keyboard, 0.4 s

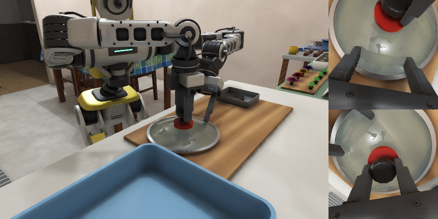R 50 264 551, 0 100 0, 41 0 -91, 36. L 88 298 613, -31 81 -49, -85 0 53, 70. Base. Camera 339, 0 42 91, 100 1 0

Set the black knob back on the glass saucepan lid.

R> e1 x36
